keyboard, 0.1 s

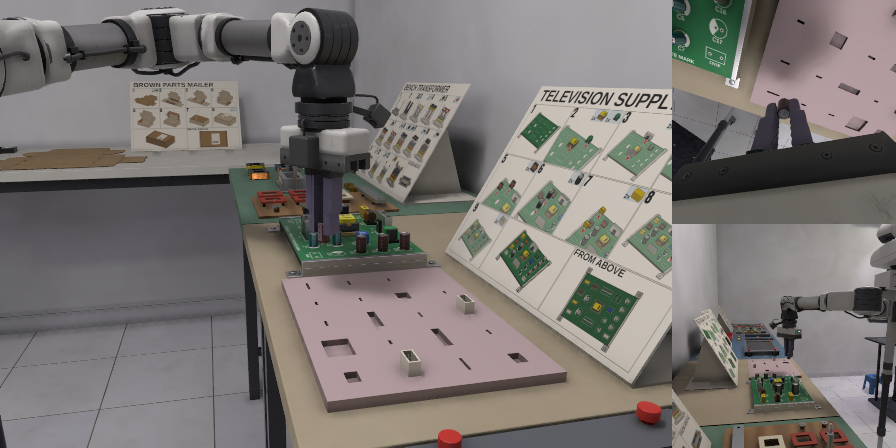R -15 179 694, 0 100 0, 74 0 -67, 14. Base. Camera 279, 0 25 97, 100 0 0

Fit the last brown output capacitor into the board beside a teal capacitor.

> d2 w15 e11 x14
